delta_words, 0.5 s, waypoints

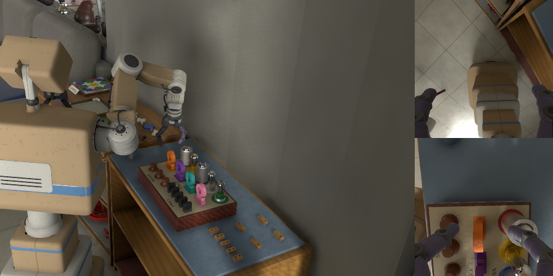R -99 901 1692, -7 99 15, 91 0 42, 66, tips 0 -42 146, 0 41 146. L -562 824 1691, 0 100 0, 100 0 -5, 126, tips 0 75 146, 0 -74 147. Base. Camera 1079, 3 46 89, 100 -6 0

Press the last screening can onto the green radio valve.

R left 152 down 50 away 124 tipaway 8 ccw 27 tipleft 7 open 1t500500500i500501500 L right 0 tipaway 0 B500500500
